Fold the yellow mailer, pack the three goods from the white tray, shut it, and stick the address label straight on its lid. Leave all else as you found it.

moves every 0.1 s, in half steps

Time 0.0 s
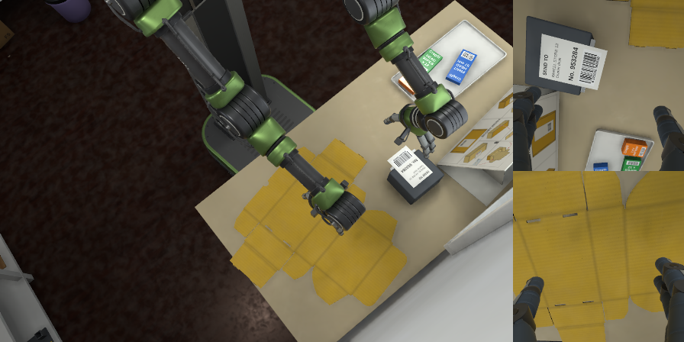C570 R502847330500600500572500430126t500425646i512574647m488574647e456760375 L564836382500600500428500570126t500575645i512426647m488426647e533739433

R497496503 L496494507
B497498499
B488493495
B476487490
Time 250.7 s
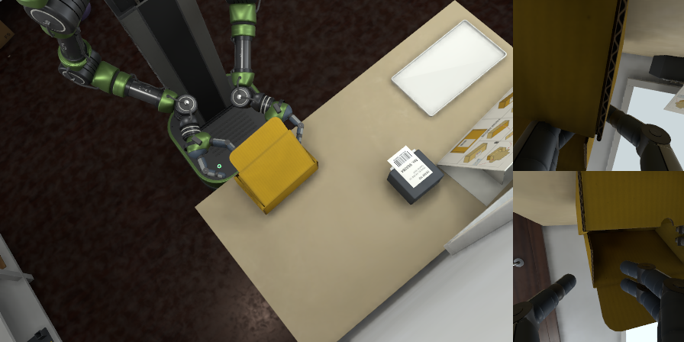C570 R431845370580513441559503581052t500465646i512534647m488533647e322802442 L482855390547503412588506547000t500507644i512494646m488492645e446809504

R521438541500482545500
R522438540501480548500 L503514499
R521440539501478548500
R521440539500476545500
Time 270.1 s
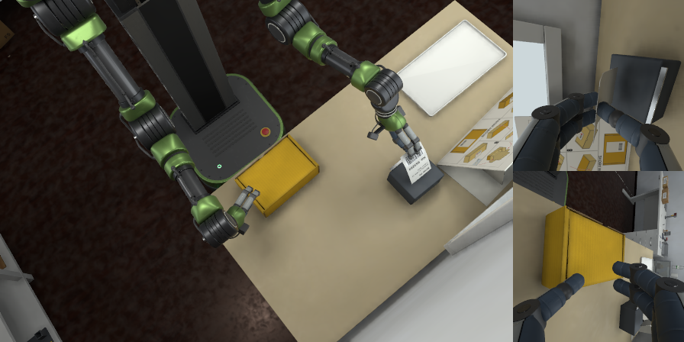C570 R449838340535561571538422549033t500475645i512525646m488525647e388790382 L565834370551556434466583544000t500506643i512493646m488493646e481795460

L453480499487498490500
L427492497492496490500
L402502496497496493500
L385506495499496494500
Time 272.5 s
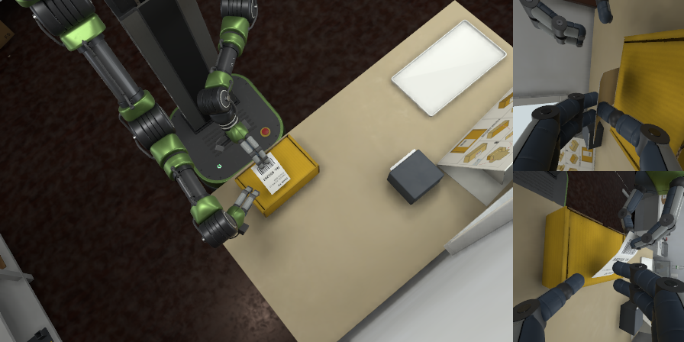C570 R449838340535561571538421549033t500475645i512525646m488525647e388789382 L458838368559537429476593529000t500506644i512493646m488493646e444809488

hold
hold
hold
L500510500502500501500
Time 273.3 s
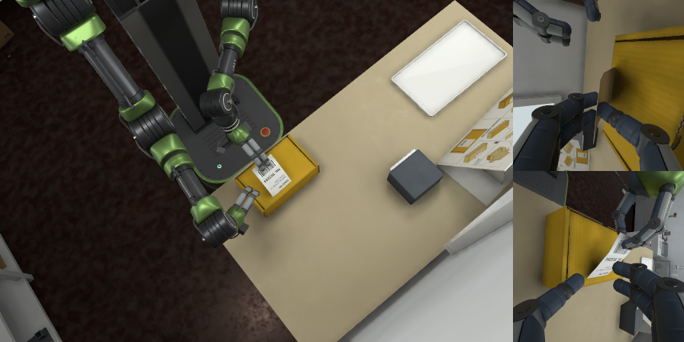C570 R449838340535561571538422549033t500475645i512525646m488525647e389789382 L458842368558541430474591531000t500506644i512493646m488494646e444809487

R549510542 L490528513507500507500
R573514561 L489528514509500508500
R583518570 L491528515511500509500
R582520569 L492528514511500509500
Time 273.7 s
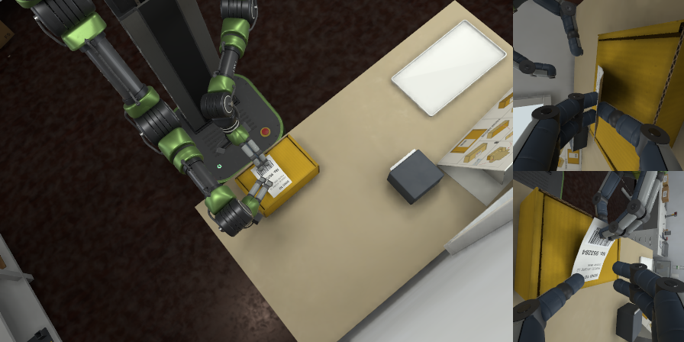C570 R460841349534561571538422549033t500475645i512525646m488525647e393790385 L456848370556548432469588537000t500506644i512493646m488494646e444809487

R571522560 L493526512509500508500t500494498i500510496
R547532538 L495518509507500504500
R522542521
R506540509 L498502503502500501500
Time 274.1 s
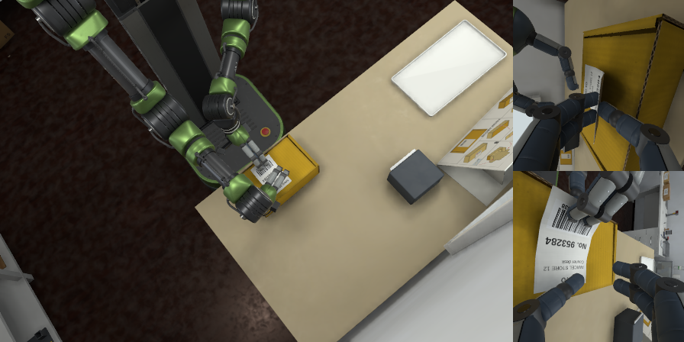C570 R470846357534561571538422549033t500475645i512525646m488525647e398789388 L455852372554552435467585540000t500507644i512494646m488494646e444809487

R501534503
R499528502
R499526502 L499498502
R498520503t500496501
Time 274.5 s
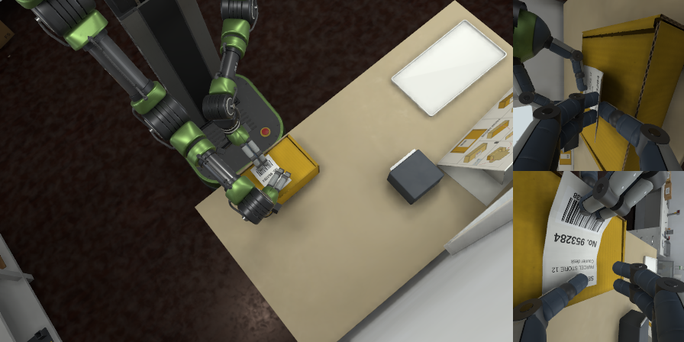C570 R471852357535561571537421549028t500479644i512525646m488525647e399788387 L455852372554553435466585541000t500507644i512494646m488494645e444809487

R498510503t500492502
R499490506t500489503
R497474508t500487504
R489472514t500487504
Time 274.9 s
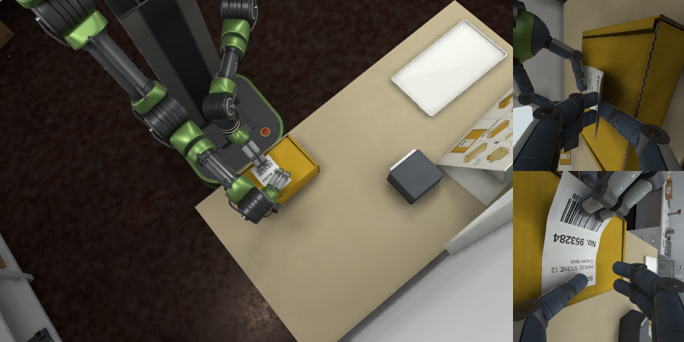C570 R471851358535562571538422550031t500476645i512525646m488525647e398788388 L455852372554553435466585541000t500507644i512494646m488494645e444809486

R481478523t500491502
R476486527t500501500
R478492529t500504499
R486506519t500505499
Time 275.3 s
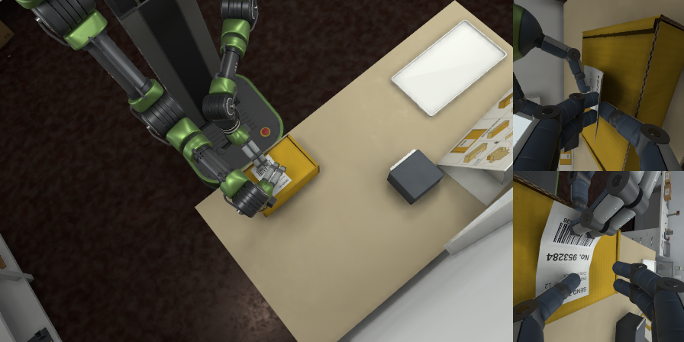C570 R467848362535561571538422549037t500471647i512525646m488525647e394793392 L455852372554553435466585541000t500507644i512494646m488494645e444809487

R494522510t500503499
R498532503
R499532502
R498524503
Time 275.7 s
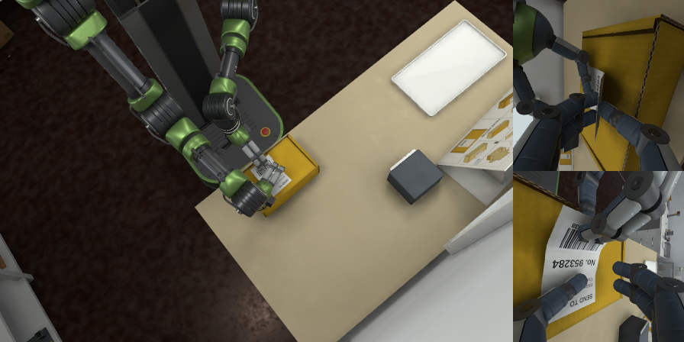C570 R466852362535561571538422549028t500480644i512525646m488525647e393793393 L455852372554553435466585541000t500507644i512494646m488494645e444809486

Rt500493502
Rt500489503
Rt500487504
Rt500485504 Lt500492497i500509495m500508497
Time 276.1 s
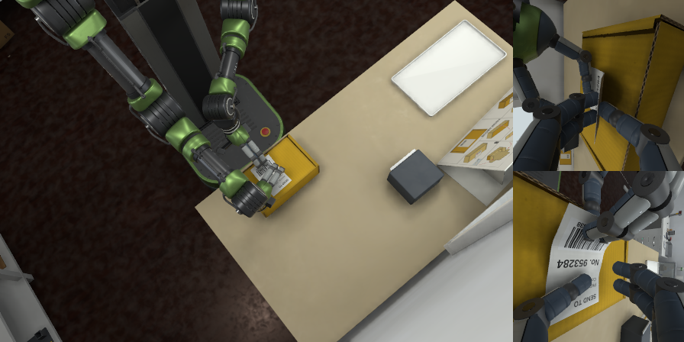C570 R466853362535562571538422550024t500483643i512525646m488525647e394793392 L455852372554553435466585541000t500507644i512494646m488494645e444809486

Rt500483504
Rt500481505
Rt500479505
Rt500478505
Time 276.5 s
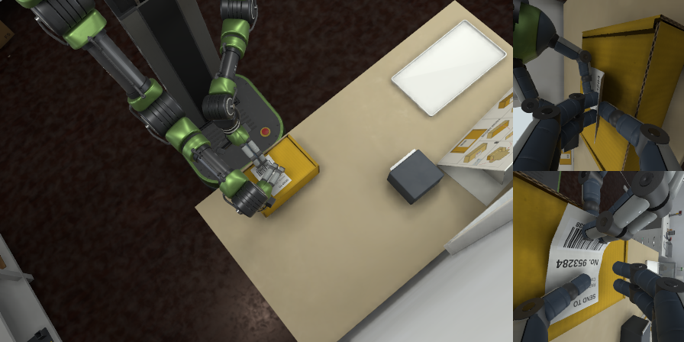C570 R466853362535562571538422550025t500483643i512525646m488525647e394793392 L455852372554553435466585541000t500507645i512494646m488494646e444809486

Rt500476504 Lt500494497i500507496m500506497
Rt500475504 Lt500498499i500502499m500502499
Rt500474504 Lt500501500i500499500m500499500
Rt500472504 Lt500502500i500498500m500498500
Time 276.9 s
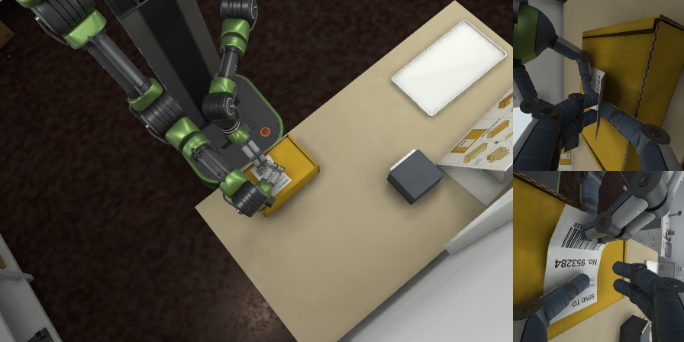C570 R466852362535562571538422550027t500481644i512525646m488525647e394793392 L455852372554553435466585541000t500508645i512494646m488494646e444809486

Rt500471504 Lt500503500i500496500m500496500
R499516506t500470504 Lt500504500i500495500m500495500
Rt500469504 Lt500509500i500491500m500491500
Rt500468503 Lt500510500
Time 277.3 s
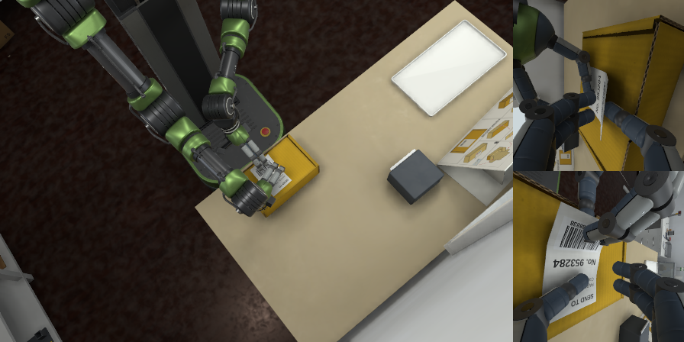C570 R466852362535562571537422550028t500480644i512525646m488525647e394793392 L455852372554553435466585541011t500515645i512487646m488487646e444809486

Rt500467503 Lt500509500m500494501
Rt500466503 Lt500506500i500497501
Rt500466502
Rt500465502
Rt500464502
Rt500464502 Lt500503501
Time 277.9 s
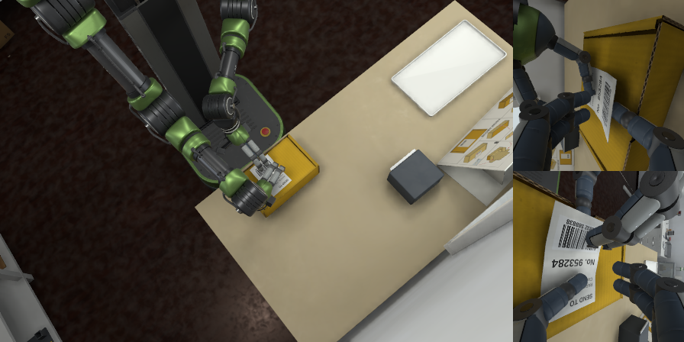C570 R467852362535562571537422550029t500478645i512525646m488525647e394793392 L455852372554553435466585541020t500520645i512483647m488483647e444809486

Rt500463502 L499502502
L497502505t500502501
L492502509
L490502513t500501501
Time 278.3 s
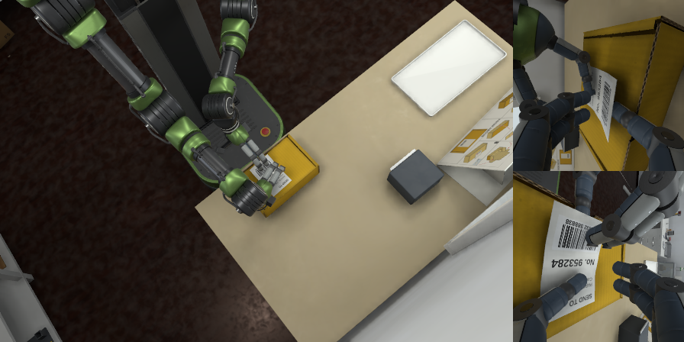C570 R467852362535562571537422550030t500478645i512525646m488525647e394793392 L455852372554553435466585540021t500521646i512483647m488483647e444809486

L488500516
L486500519t500501500
L481498523
L475496529t500500499
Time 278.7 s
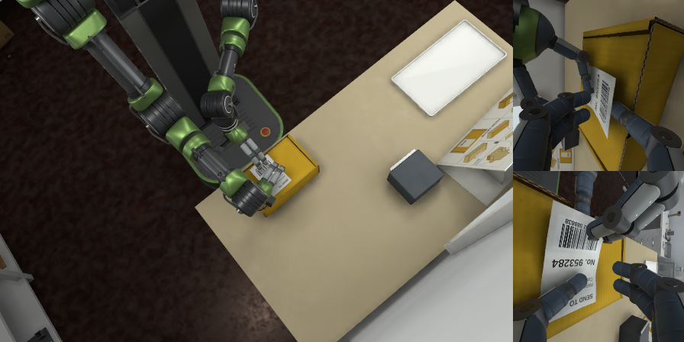C570 R467852362534561571538422549029t500478645i512525646m488525647e394793392 L454851373555552434467585540021t500521647i512483647m488483647e444809488

L471492536t500499499
L474490531t500499498
L484494518t500498498
hold
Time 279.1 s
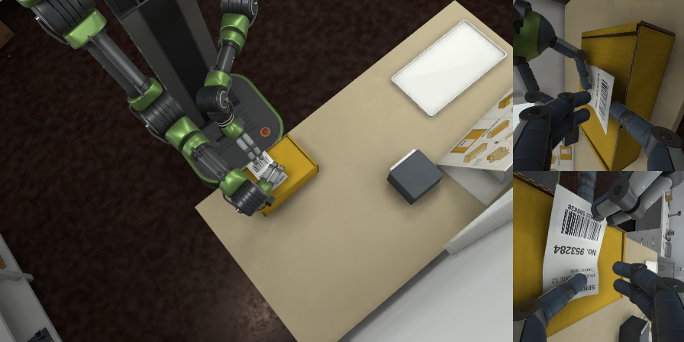C570 R466852363534562571538422550030t500478645i512525646m488525647e394793393 L451851377555552434467585540021t500521647i512483647m488483647e444810491

Lt500497498
hold
Rt500464501 L502500504t500499500
L518498516
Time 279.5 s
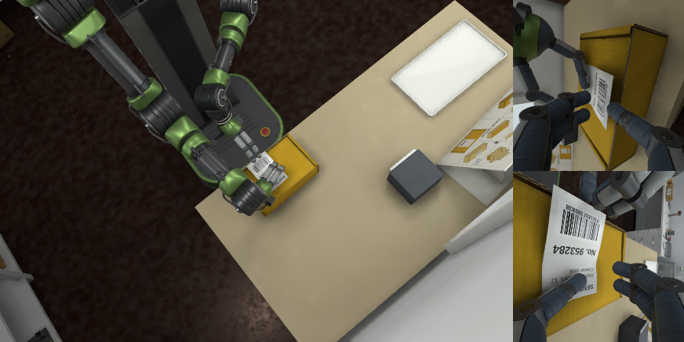C570 R466851363535562570537422550030t500477645i512525646m488525647e394793392 L449850379554553435466585541019t500518645i512483647m488483647e444810492

R498520503 L535492535
R495502504 L552486556
R494482506 L563482569
R494468501499498502500 L570480574
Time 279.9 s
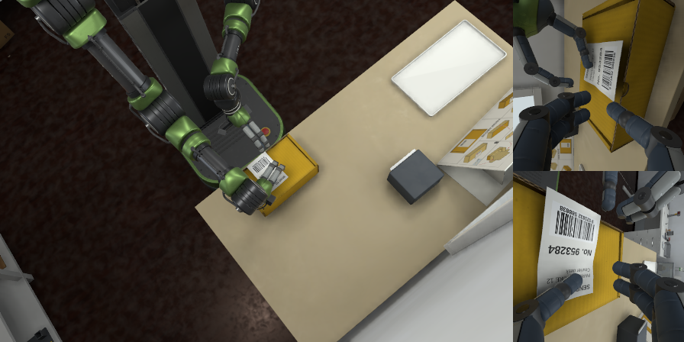C570 R467850363535562571537422550039t500469646i512525646m488525647e393794393 L458848387554553435466585541018t500518645i512483647m488483647e446810502

R492466497493492500500t500473500 L571478575
R491478495482482498500t500482500 L571476572
R491494495471468498500t500493500 L569476571
R491506495458456495500t500502500 L563480562
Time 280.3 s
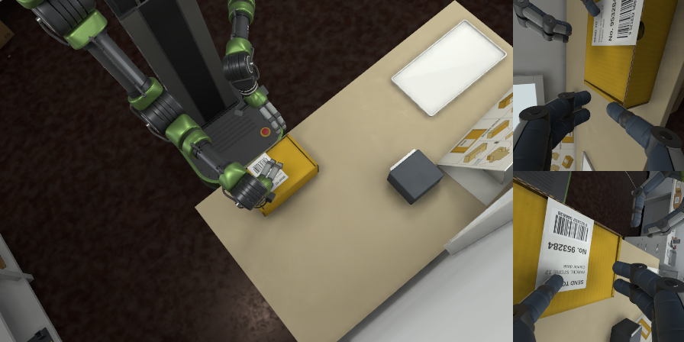C570 R465846362528568568532427560059t500449647i512525646m488525647e393795395 L471844400554553435466585541018t500518645i512483647m488483647e445808516

R491510495449448495500t500508500 L549484549
R490512496445444494500t500513500 L530490531
R490510496444444496500t500518499
R489512495444444496500t500518498
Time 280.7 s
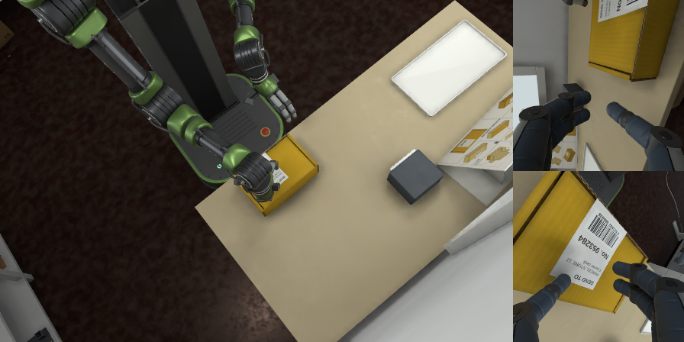C570 R464848360510587548504451587047t500461647i512525646m488525647e391798403 L478842407554553435466585541018t500518645i512483647m488483647e442806521

R489512495444442496500
R486512496444442496500t500507499
R488512497445444494500
R488512497449450495500
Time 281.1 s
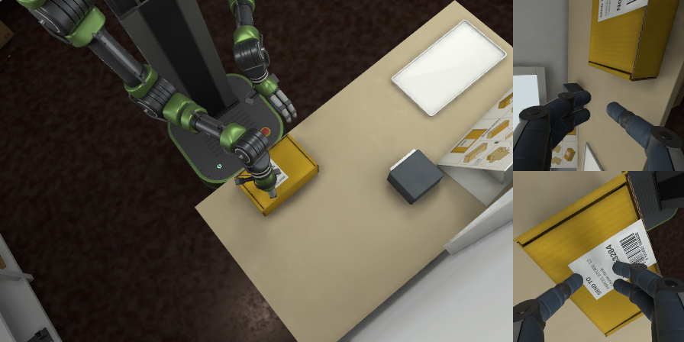C570 R461851359501599517470484594034t500473646i512525646m488525647e384804413 L478842407554553435466585541018t500518645i512483647m488483647e442806521

R489512498457456494500t500501500
R491518499472472497500
R496526500
R498530499
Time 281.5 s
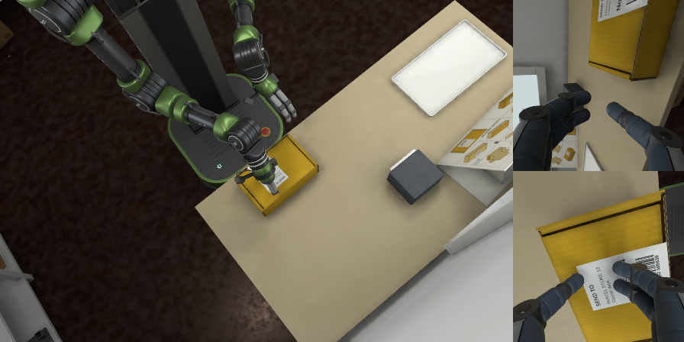C570 R460854358502600497451504587033t500474646i512525646m488525647e377807418 L478842407554553435466585541018t500518645i512483647m488483647e442806521

R499528502
R499506502
R500490504
R515484514i500500501m500500501
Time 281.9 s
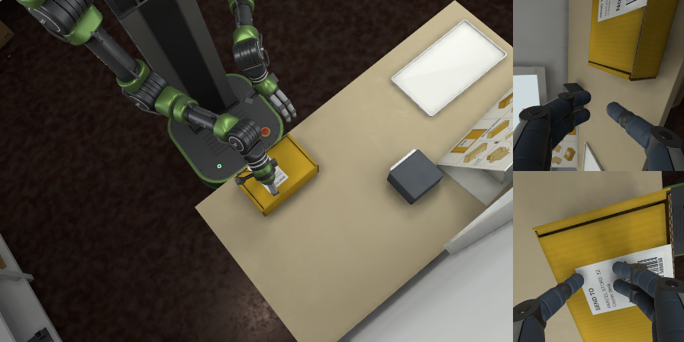C570 R460855358502600497451503587034t500474646i512525646m488525646e377807418 L478842407554553435466585541018t500518645i512483647m488483647e442806521

R531484526
R537488535
R535492535
R525504525
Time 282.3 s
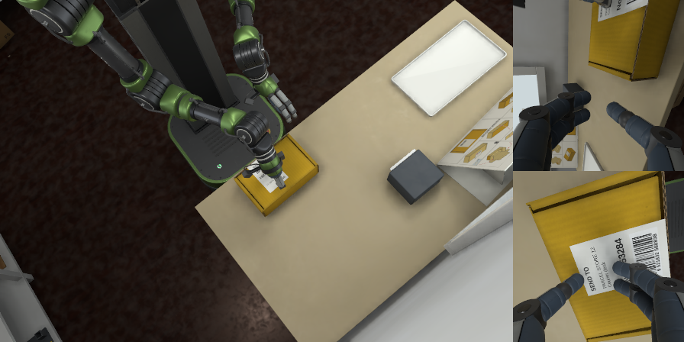C570 R466853363502600497451503587034t500474646i512525647m488525647e380806419 L478842407554553435466585541018t500518645i512483647m488483647e442806521

R512518512
R502528501
R498524499
R497506501i500499500
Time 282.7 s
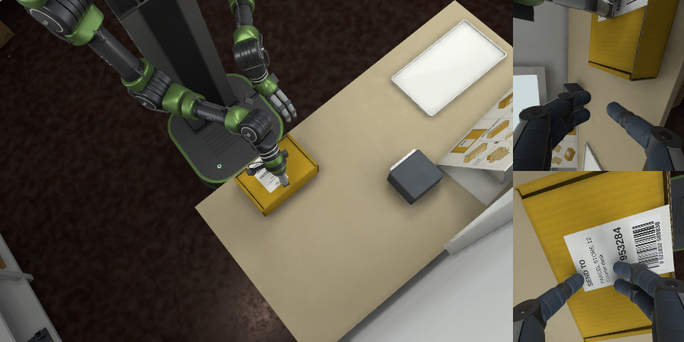C570 R468855364502600497451504587034t500474646i512525647m488525647e381805418 L478842407554553435466585541018t500518645i512483647m488483647e442806521

R496492502
R487486513
R476484527
R467488538
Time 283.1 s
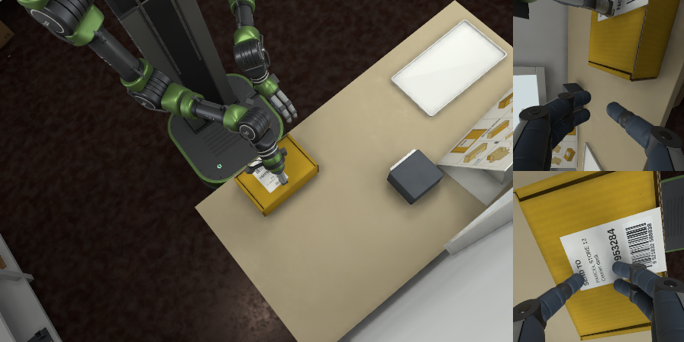C570 R466854366501600497451503587033t500474646i512524647m488525647e379806420 L478842407554553435466585541018t500518645i512483647m488483647e442806521

R467492538
R477506526
R488520512
R498528503
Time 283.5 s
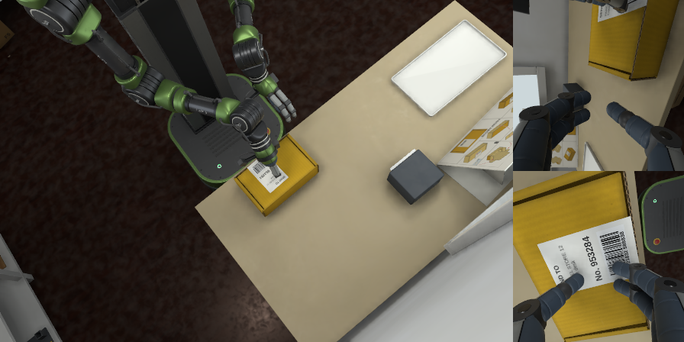C570 R462854371502600497451504587033t500474646i512524647m488525647e374808423 L478842407554553435466585541018t500518645i512483647m488483647e442806521

R500526500
R500508500
R497492498
R484486488i500501501
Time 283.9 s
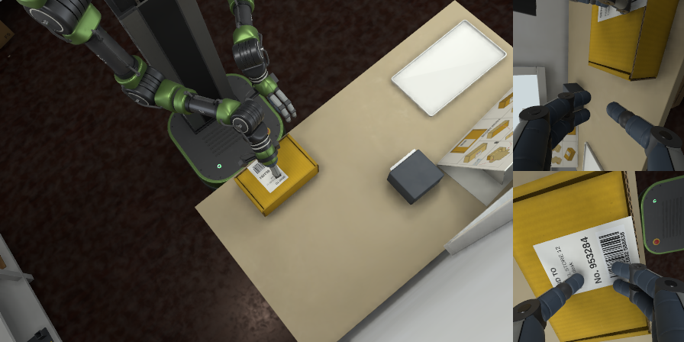C570 R462855371501600497451503587033t500474646i512524646m488524647e374808423 L478842407554553435466585541018t500518645i512483647m488483647e442806521

R469484474
R459486468
R458492469 L496498502
R469504481
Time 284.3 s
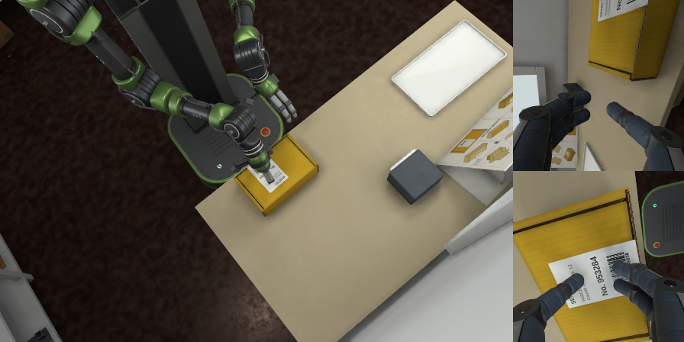C570 R457853366502600497451503587033t500474646i512525647m488525647e371808423 L478842407554553435466585541018t500518645i512483647m488483647e442806521

R486518492
R497528498
R500526500
R499506502
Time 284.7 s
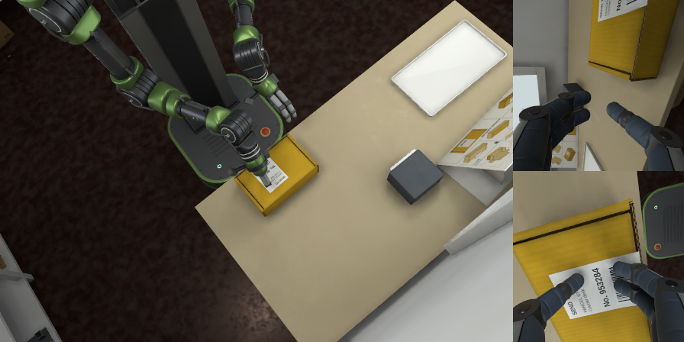C570 R455855364502600497451503587034t500474646i512525646m488525647e370808423 L478842407554553435466585541018t500518645i512483647m488483647e442806521

R499492502
R498488499
hold
R498494503
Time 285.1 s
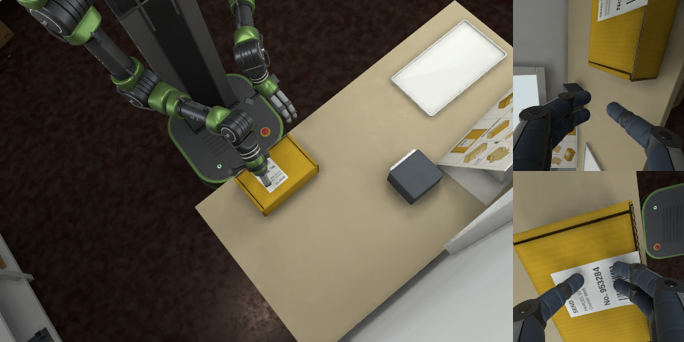C570 R455854364501600497451503587033t500474646i512525647m488525647e370808423 L478842407554553435466585541018t500518645i512483647m488483647e442806521

hold
hold
hold
hold
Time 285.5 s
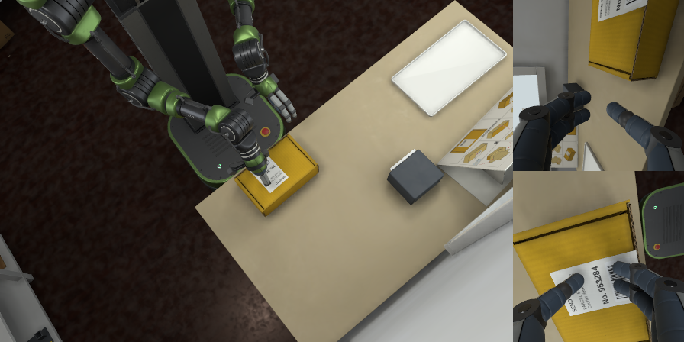C570 R454854365502600497451503587033t500474646i512525647m488525647e370808423 L478842407554553435466585541018t500518645i512483647m488483647e442806521

L500500500
R500500500 L500500500
hold
hold
hold
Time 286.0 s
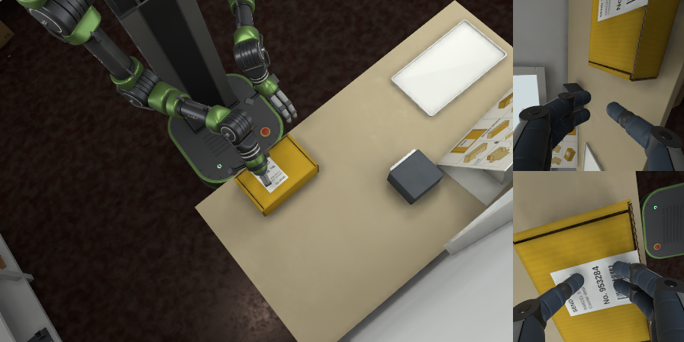C570 R455854365502600497451503587033t500474646i512525647m488525647e370808423 L478842407554553435466585541018t500518645i512483647m488483647e442806521

R497472498t500492500i500508500m500508500 Lt500509501i500492500m500491500
R491448492500502500500t500484500i500516500m500516500 Lt500517501i500483500m500483500
R475442475500508500500 Lt500522500i500478500m500477500
R456454457500514500500
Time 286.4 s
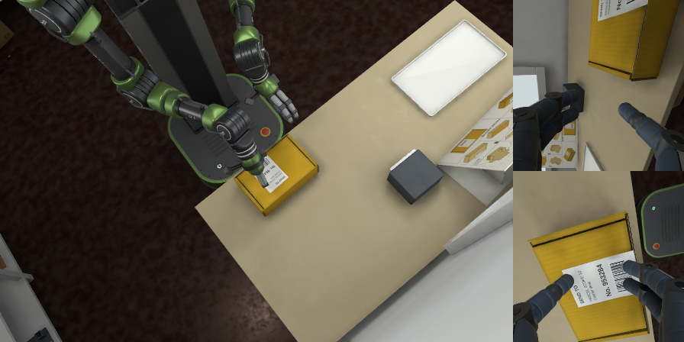C570 R452846362502600497453504588061t500460646i512538647m488538647e370808422 L478842407554553435466585541053t500536646i512466647m488466647e442806521

R434462431502524501500
R415464412502530501500
R403462402499534502500
R403460402497534501500
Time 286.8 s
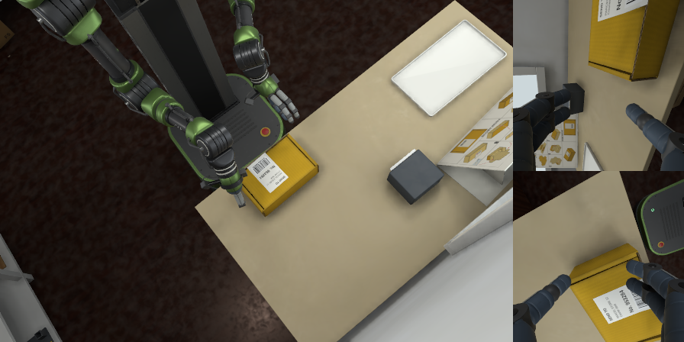C570 R437840346501600497471503596065t500459646i512541647m488540647e369808420 L478842407554553435466585541065t500541645i512460647m488459647e442806521

R413464416497530501500
R432472435498522499500
R459484463499514502500
R482492484499506502500
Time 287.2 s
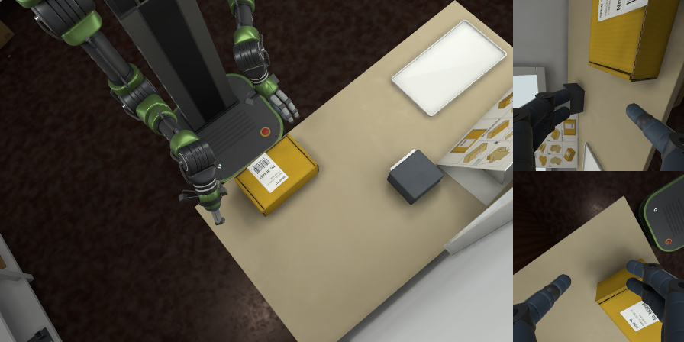C570 R426835335501600497483503599065t500459646i512541647m488540647e369808416 L478842407554553435466585541065t500541645i512460647m488459647e442806521

hold
R499498502
hold
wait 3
R498498503 L499498502
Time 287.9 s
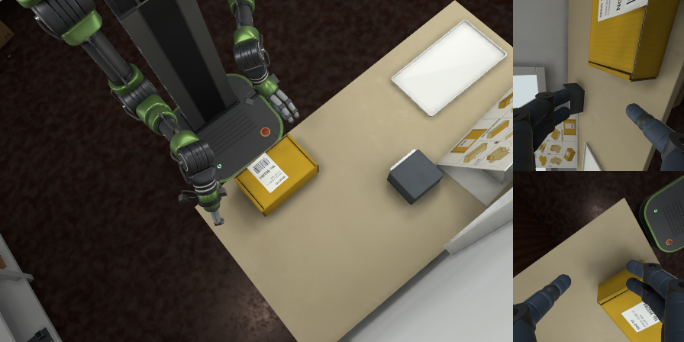C570 R426835335500600496484504599065t500459646i512541647m488540647e369808416 L478842407554553435466585541065t500541645i512460647m488459647e442806521

hold
hold
hold
R512506522500494500500t500504500i500496500m500496500
R529514544500488500500t500512500i500488500m500488500
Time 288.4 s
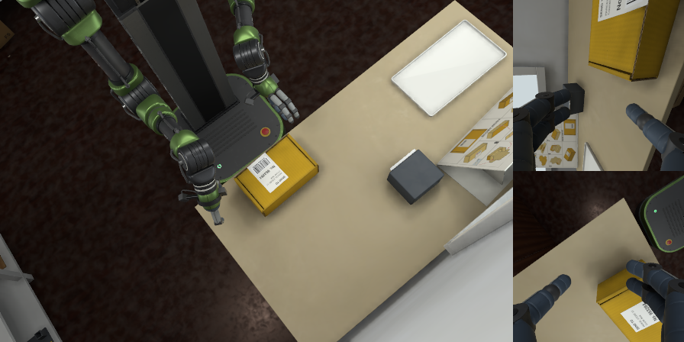C570 R426835335500600496483504599065t500459646i512541647m488540647e369808416 L478842407554553435466585541065t500541645i512460647m488459647e442806521

R548522567500482500500t500512500
R560528582500478500500t500512500i500488500m500488500
R569532590500474500500t500506499i500495499m500495499
R573536592500474500500t500503500i500497500m500497500
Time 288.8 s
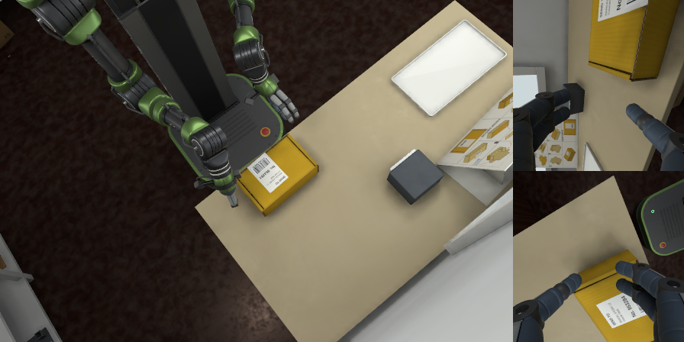C570 R437840349500600496470504595038t500472645i512527647m488527647e367809421 L478842407554553435466585541065t500541645i512460647m488459647e442806521

R572538589501474498500t500506499i500495499m500495499
R566534583501474498500t500512497i500490498m500490498
R553528570501478498500t500503499i500498499m500497499
R539520555501484498500t500497501i500501501m500502501
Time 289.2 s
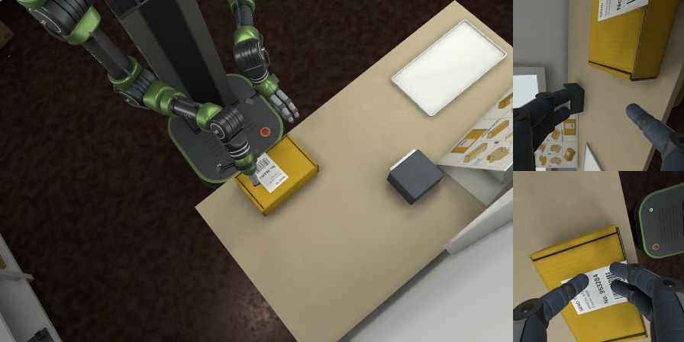C570 R448846363501600496457504590024t500480644i512521646m488521646e367809424 L478842407554553435466585541065t500541645i512460647m488459647e442806521

R522512533501490498500i500504501m500504501
R509504515
hold
Rt500499500
